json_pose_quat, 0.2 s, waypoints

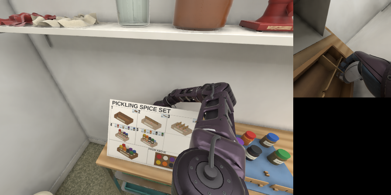R 397 -518 40, 7 4 -100, 90 42 8, 0, tips 13 32 104, 20 45 105, 6 45 105, -9 36 47, -18 35 43. Base. Head -50 38. Camera 105 -70 603, 51 -60 -62, -76 -64 0
{"arm": {"position": [0.397, -0.518, 0.040], "rotation": [0.020, 0.538, 0.842, 0.035], "gripper": 0.000, "thumb": [0.013, 0.032, 0.104], "index": [0.020, 0.045, 0.105], "middle": [0.006, 0.045, 0.105], "ring": [-0.009, 0.036, 0.047], "little": [-0.018, 0.035, 0.043]}, "base": [0.000, 0.000, 0.000], "head": [-0.871, 0.668]}

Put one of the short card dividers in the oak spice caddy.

{"arm": {"position": [0.398, -0.518, 0.054], "gripper": 0.018, "thumb": [0.013, 0.024, 0.104], "index": [0.020, 0.054, 0.105], "middle": [0.006, 0.054, 0.105], "ring": [-0.009, 0.033, 0.050], "little": [-0.018, 0.034, 0.045]}, "head": [-0.860, 0.668]}
